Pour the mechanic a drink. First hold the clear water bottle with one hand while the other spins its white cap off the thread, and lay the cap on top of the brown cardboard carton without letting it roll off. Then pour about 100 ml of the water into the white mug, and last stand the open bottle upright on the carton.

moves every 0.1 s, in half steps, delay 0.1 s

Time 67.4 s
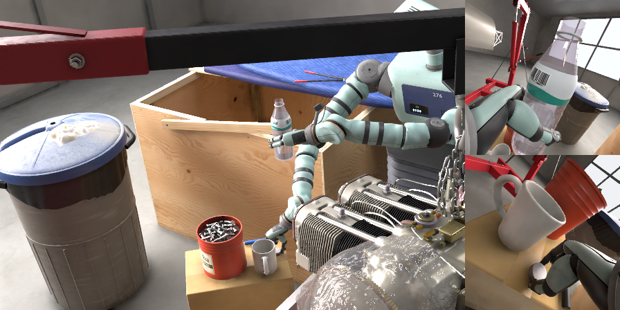C528 R498822655500600500401500512016t512519604i512558605m505537553e546744716 L512714659459544580589500545050t512492606i517427607m503431606e624707629

hold
Rt502514497
hold
hold
hold
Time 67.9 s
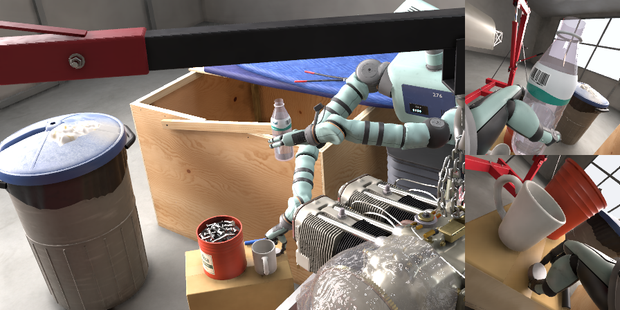C528 R498822655500600500401500512016t512519604i512558605m505537553e546744716 L512714659459544580589500545050t512492606i517427607m503431606e624707629

hold
Rt501510498i502490498
Rt500504499i500497499
Rt500499500i500501500
Rt500499500i500501500
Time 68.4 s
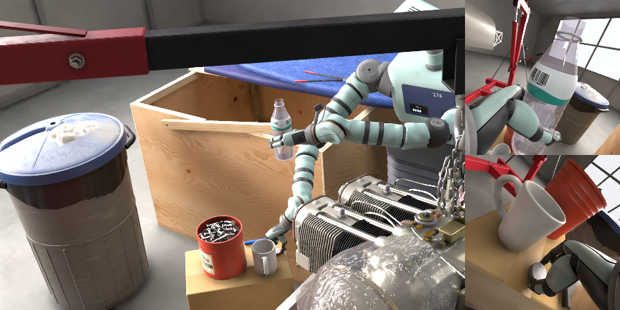C528 R498822655500600500401500512017t512518604i512559605m505537553e546744716 L512714659459544580589500545050t512492606i517427607m503431606e624707629

Rt500498500i500502500
Rt500498500i500503500
Rt500495500i500506500m500500501
Rt500494500i500507500m500499505
Rt500494500i500508500m500499506
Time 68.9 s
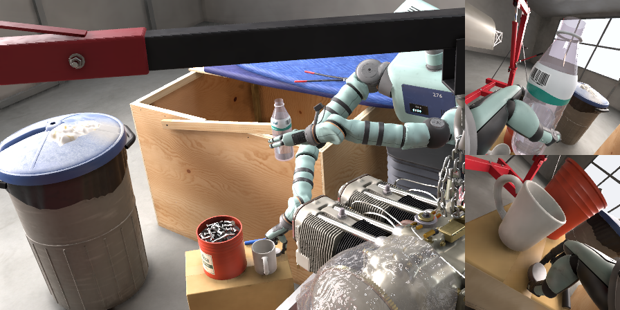C528 R498822655500600500401500512021t512515604i512562605m505537553e546744716 L512714659459544580589500545050t512492606i517427607m503431606e624707629

Rm500499506
Ri501504501m500500505
hold
Rt501500501
Rt501502500
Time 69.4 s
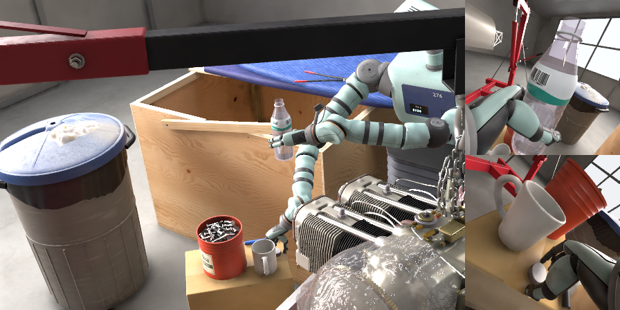C528 R498822655500600500401500512030t512510604i513569605m505536562e546744716 L512714659459544580589500545050t512492606i517427607m503431606e624707629

Rt500502500i499500500
R504494501
R504488501i500499500
R503476503
R504466501t500504500i500496500
